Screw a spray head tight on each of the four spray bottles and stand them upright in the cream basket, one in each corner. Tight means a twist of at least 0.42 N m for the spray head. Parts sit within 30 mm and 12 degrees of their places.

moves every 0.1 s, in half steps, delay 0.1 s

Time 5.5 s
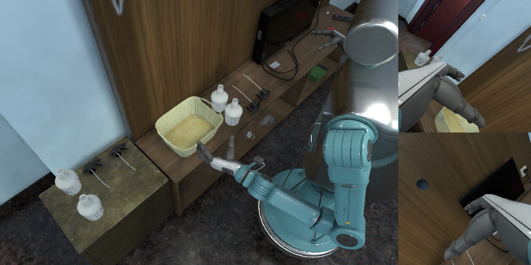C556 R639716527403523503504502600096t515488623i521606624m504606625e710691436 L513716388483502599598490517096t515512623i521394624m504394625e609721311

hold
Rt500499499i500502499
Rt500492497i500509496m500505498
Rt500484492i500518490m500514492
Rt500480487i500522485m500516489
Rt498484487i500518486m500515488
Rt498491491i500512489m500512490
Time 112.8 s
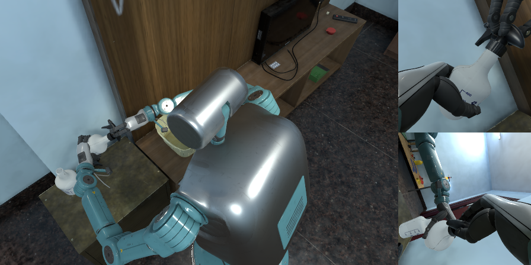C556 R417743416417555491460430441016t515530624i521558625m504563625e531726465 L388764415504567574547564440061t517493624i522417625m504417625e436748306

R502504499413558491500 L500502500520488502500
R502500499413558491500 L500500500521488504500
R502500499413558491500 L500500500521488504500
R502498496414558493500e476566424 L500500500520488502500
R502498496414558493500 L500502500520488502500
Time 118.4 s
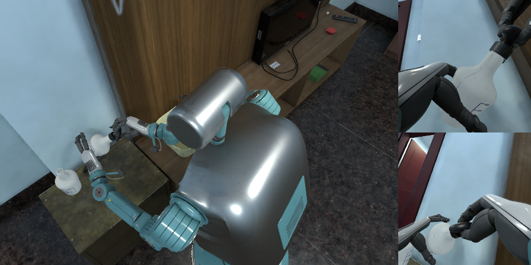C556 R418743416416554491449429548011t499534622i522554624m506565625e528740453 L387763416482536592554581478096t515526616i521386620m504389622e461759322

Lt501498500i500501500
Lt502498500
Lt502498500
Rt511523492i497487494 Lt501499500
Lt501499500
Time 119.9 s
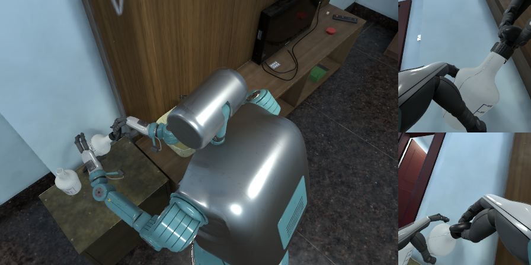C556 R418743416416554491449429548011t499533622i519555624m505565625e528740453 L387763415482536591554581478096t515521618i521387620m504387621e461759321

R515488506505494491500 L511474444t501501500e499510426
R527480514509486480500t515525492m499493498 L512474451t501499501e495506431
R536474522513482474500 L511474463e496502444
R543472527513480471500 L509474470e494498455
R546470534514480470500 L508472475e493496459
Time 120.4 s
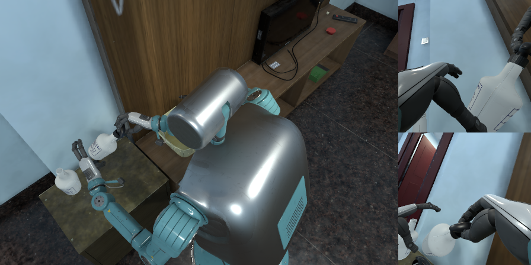C556 R424739419427567488434434537012t500533622i519555624m505565625e533727465 L390756402482537591554581478096t515524617i521384618m504383619e461761302

R550470539514480470500 L509470480e488494460
R555470542513478471500 L506468482
R561466546512478470500 L506466485
R562466550513480469500 L507466486
R562466553514482470500 L507468489
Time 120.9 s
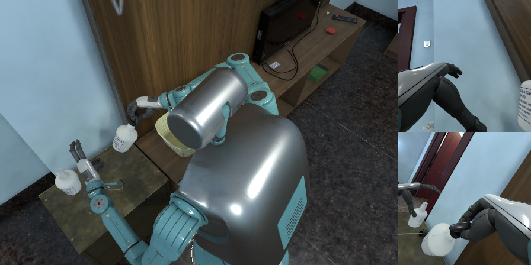C556 R438732429447584486415450517012t500533622i519555624m505565625e543706476 L392748398482536591554581478096t515523617i521384618m504383619e457759293

R564466553513480471500e560412507 L506466492
R564468553512480470500 L508466494
R563468555512480470500 L506468495
R560470551513480469500 L506470495
R561472549513480469500 L505470496
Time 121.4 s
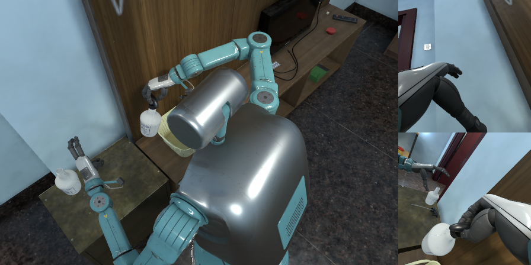C556 R456724444473596491404473496012t500533623i519555624m505565625e559686478 L394740395482536591554581478096t515523617i521384618m504383619e449753284

R557474544512480470500 L505472496
R546480537511482473500 L505476496
R534486529509486480500 L503484497
R518492516505492488500 L502492499
hold
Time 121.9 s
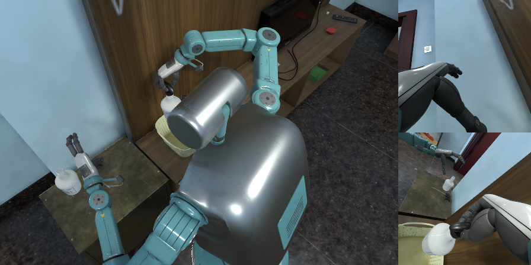C556 R470718456498600499403497478012t501533623i519555624m505565625e564681477 L395733394482536591554581478096t515523617i521384618m504383619e442747279

Rt515525492i500483492
R500500500
hold
Rm500497499
hold
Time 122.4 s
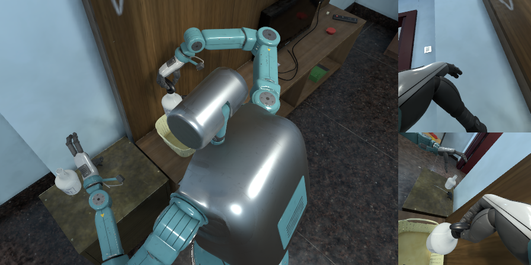C556 R471717456500600500403500477013t500532623i516556624m504563625e563681477 L395733394482536591554581478096t515523617i521384618m504383619e442747279

hold
hold
hold
hold
hold
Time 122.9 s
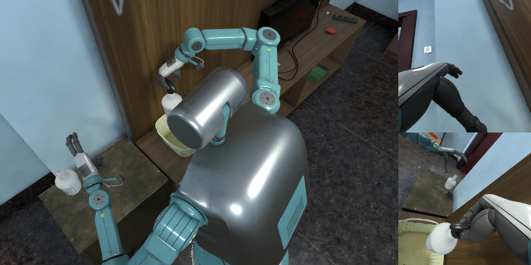C556 R471718456500600500403500477013t501532623i517556624m504564625e563681477 L395733394482536591554581478096t515523617i521384618m504383619e442747279

R496528495
R492556494500498503500
R493576495
R497584497500500503500e506520501
R499586498
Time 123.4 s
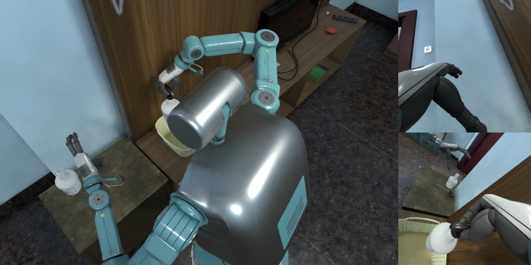C556 R470728455499600499403499476013t501532623i517556624m504564625e563684478 L395733394482536591554581478096t515523617i521384618m504383619e442747279

R500582500
R500578500
R502574499t514526491i503481491
R500564500
R500554500
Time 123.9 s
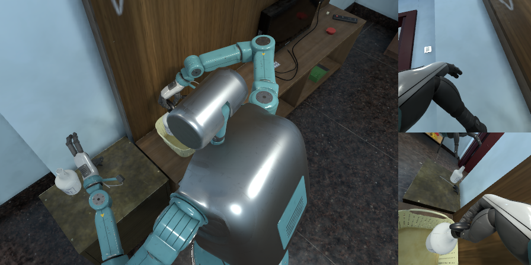C556 R470750455498600499403498476013t501532623i517556624m504564625e563691478 L395733394482536591554581478096t515523617i521384618m504383619e442747279

R500540500
R500532500
R500526500
R500522500
R500512500
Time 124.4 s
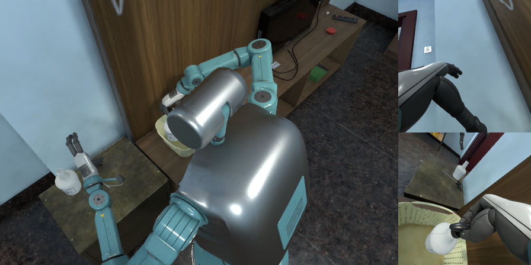C556 R470761455498600499403498476013t501532623i517556624m504564625e561695478 L395733394482536591554581478096t515523617i521384618m504383619e442747279

Rt510520495i503485494m499498500
Rt503507499i501495498m500499500
R500498500t500499500i499501500m500501500
Rt500499500i498502500
R500498500t501498500i499502500m500502500
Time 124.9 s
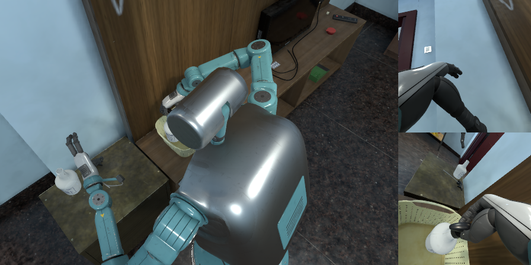C556 R470762455498600499403498476015t500531623i518557625m504565626e561695478 L395733394482536591554581478096t515523617i521384618m504383619e442747279

Rt501498500i499502500m500503500
Rt503494500i499507500m500506500
Rt509489501i501514500m500510500
Rt510486501i503517500m500514500
Rt509490501i503513501m500510500
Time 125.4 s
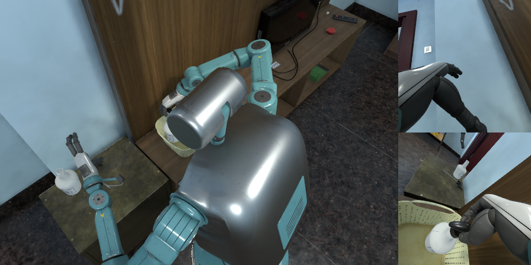C556 R469762455498600499403498476030t504524623i517566625m504572625e561695478 L395733394482536591554581478096t515523617i521384618m504383619e442747279

Rt506495501i503507501m500504500
Rm500499500
R500496500t502503500i501497500m500497500 Lt501498501i500501501m500503502
R500474500t502505500i500498500m500499500e506484501 Lt501497501i500499500m500501500
R499450498t502512498i500493499m500498499e506476501 L499502498t500490503i500504502m500503501
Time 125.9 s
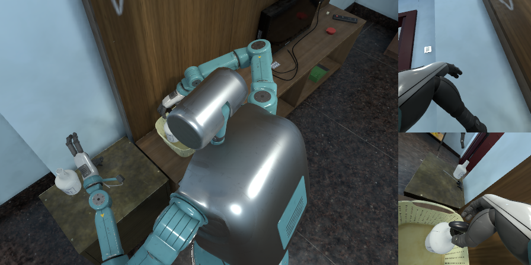C556 R470762455498600499403498476049t514515625i521578626m504579626e561695478 L395733394482536591554581478096t515523618i521384618m504383619e442747279

R476450483505492503500t501502500i500498500m500499500 L501518489504498489500t500497501i500503502m500502501
R451468465511482504500t500498500i500501500m500497500 L501540479508494478500t500494502i500505502m500503501
R432496452514480504500i500502500 L497558468507494471500t500487503i500510503m500506501
R426520447512482505500 L494564464506496469500t500503499i500499500m500499500
R423536447511484507500 L492566462507496468500t500499500i500503501m500501501
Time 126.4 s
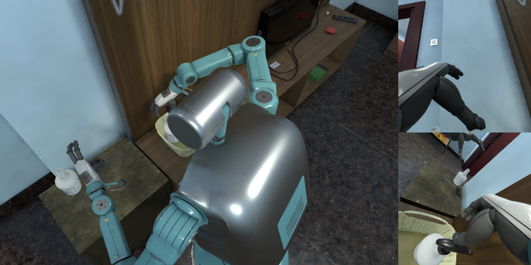C556 R461753449495600505406497467042t515519624i521575626m504576625e552692479 L395740390484535592565574483096t515512621i521391621m504388621e450751278

R424542446511484507500e406522486 L491568461506496467500t500509497i500495498m500497500
R426544447508486506500 L490570459505496468500i500497499m500499500
R427546449508486506500 L489572458505496468500t500505499
R427548449508486506500 L489574458505498468500
R427550449508486506500 L489574458505498465500
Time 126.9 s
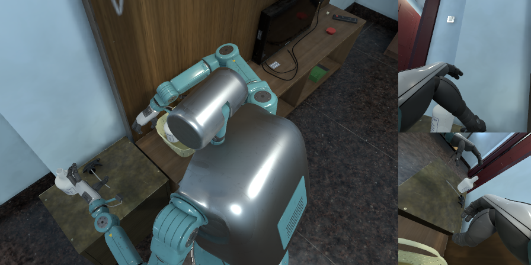C556 R440764435489599513412496453043t515518624i521575625m504576625e528699474 L393759379492533594585552489096t515519619i521387620m504387621e462755276

R427550449509486508500 L489574458505496465500
R429548452509488508500e429530452 L487574456503496466500e513500494
R440542459506490508500e440524456 L490566462503498472500e507500496
R453534468505490506500 L492554468502498477500e501498494
R473520483 L495532481501498486500e499498496
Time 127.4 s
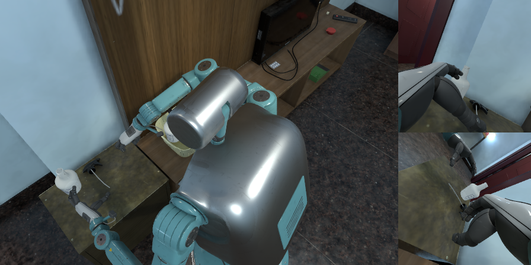C556 R421777422481597518418495443043t515518624i521575625m504576625e508707462 L390778368499530595597525493096t515519619i521387620m504387621e466755274

R489506493
hold
hold
hold
B505506500
B513518500
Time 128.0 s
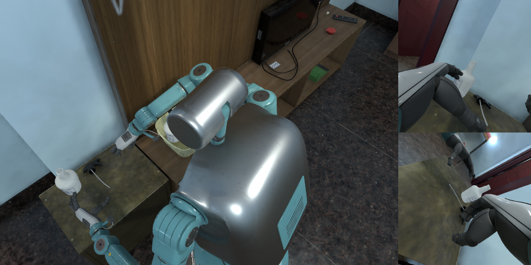C556 R417779419479596519420494441043t515518624i521575625m504576625e505709459 L390782366500529596598519494096t515519619i521387620m504387621e466755274

R499502498 B522531501
R499502498 B527538501
B527538501
B523532500
B515521500
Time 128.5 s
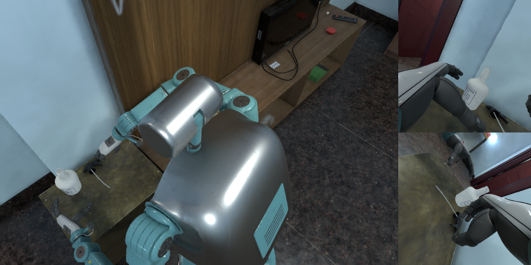C556 R399779412479596519420494440043t515518624i521575625m504576625e486709453 L371782359500529596598519494096t515519619i521387620m504387621e447755267

hold
hold
hold
hold
hold
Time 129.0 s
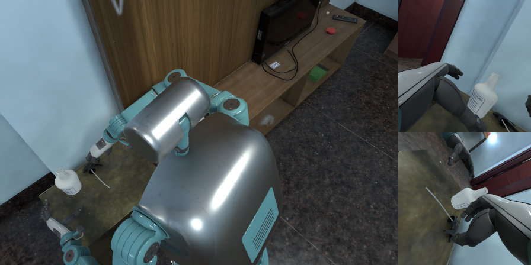C556 R393779410479596519420494441043t515518624i521575625m504576625e480709450 L365782357500529596598519494096t515519619i521387620m504387621e441755265

hold
L489510522501500492500
L478522546503500485500
L471528560503498482500
L473530561502498480500
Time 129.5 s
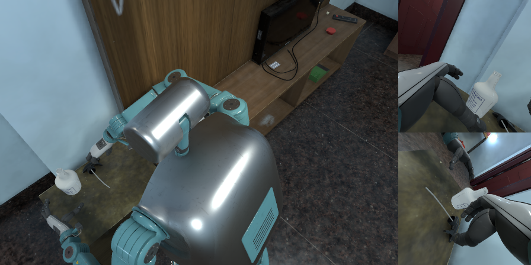C556 R393779410479596519420494441043t515518624i521575625m504576625e480709450 L363784361502528596599513494096t515519619i521387620m504387621e437756268

L477528563502498483500
L483526568501498489500t500496502i500502502m500502502
L494524572501500494500t500491504i500508504m500508504
L501520571t500488505i500513505m500512504
L502518566499500498500t500489503i500514503m500512502
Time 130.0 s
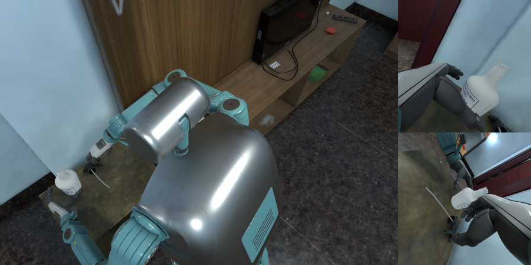C556 R393779410479596519420494441043t515518624i521575625m504576625e480709450 L358792381504525597600501495096t515514622i521392623m504392624e428758289

L503516557t500490501m500511500
L502510534t500494500i500508500m500512500
L500504513t500497500i500511500m500512500
L500500503t500493500i500513500m500512500
Lt500498500i500501500m500504500
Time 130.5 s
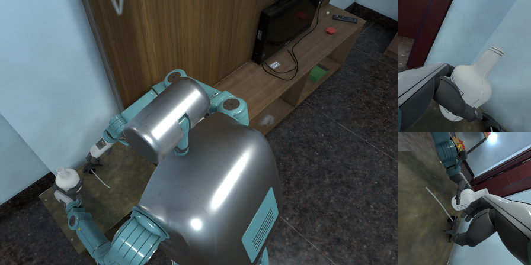C556 R393779410479596519420494440043t515518624i521575625m504576625e480709450 L358795391504526597600500496079t515502624i521408625m504409625e428758298

L500500500t500490501i500502501m500499500
Lt500482502i500507501m500501500
L499496498t501477500i500513500m500505499
L497476500t501480500i499514500m500507499
R495502497 L500452497t501481500i499516500m500509499
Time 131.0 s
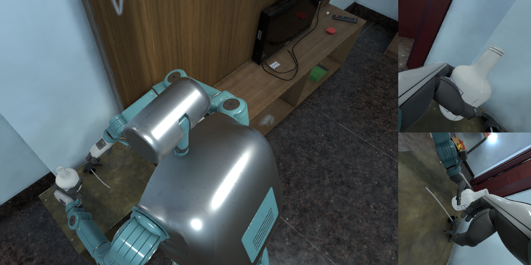C556 R393779410479596519420494440043t515518624i521575625m504576625e480709450 L358794391504526596600500496071t515496625i521410625m504411625e428758297

R476506486504496502500 L518442480495504494500
R460510473507492502500 L537452457489510486500i500514500
R460510470505492503500 L552476437488512482500
R466512474504494502500 L558492429488512482500
R472514479504494502500 L559498431486512483500
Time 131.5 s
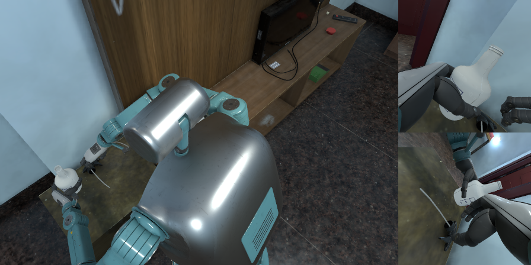C556 R386781406477595521423495437043t515518624i521575625m504576625e474710444 L365783383511531594599492491068t515495625i521413626m504413625e416748275

R476514483503494503500 L554496433487512485500
R485514491503496503500 L545494445490512488500
R492514496 L534492459491510489500
L516494479
R498504501
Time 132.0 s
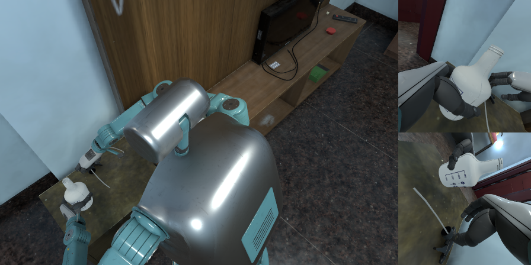C556 R381785402475594522425496434043t515518624i521575625m504576625e469712438 L379782367524539589596477484068t515495625i521413626m504413625e411733257

L500500500502502499500
R500500500
hold
R500502500
R497520505
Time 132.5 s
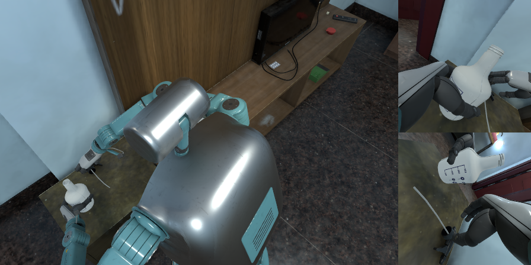C556 R381785402475594522425496434043t515518624i521575625m504576625e469712438 L379782366526539588595476483068t515495625i521413626m504413625e411732256

R490538510500498500500
R487550513
R485556513
R485552513
R488542510t500503500i500497500m500497500
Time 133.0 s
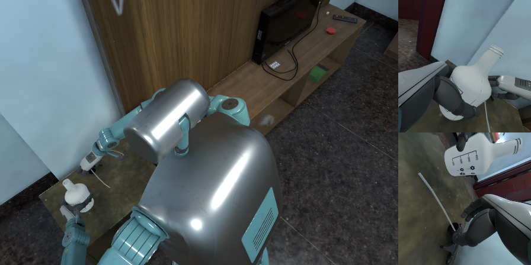C556 R378795405474594522426496433043t515518624i521575625m504576625e468718432 L379782366526539588596476483068t515495625i521413626m504413625e411732256

R492526506t500505500i500495500m500495500
R497512503i500495500m500495500
R498504501t500504500i500495500m500495500
Rt500504500i500495500m500495500
Ri500495500m500495500
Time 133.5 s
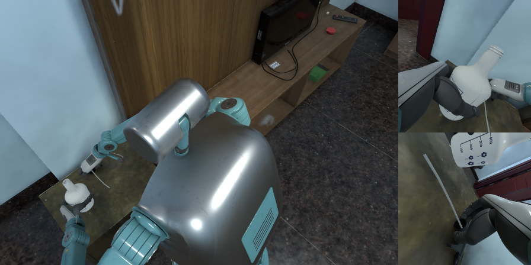C556 R376801406474594522426495433032t515523624i521570625m504570625e467723426 L379782366526539588596476482068t515495625i521413626m504413625e411732256

Ri500498500m500499500
R501496502t501511498i500494498m500498499 L503500500
R501472502500500503500t501519495i500489497m500495498e497472525 L507498499497502500500
R501450502499500506500t502521494i500488496m500494497e500456541 L514494499495502497500
R504448499496496517500t502521494i499486496m500492497 L522492495493504495500
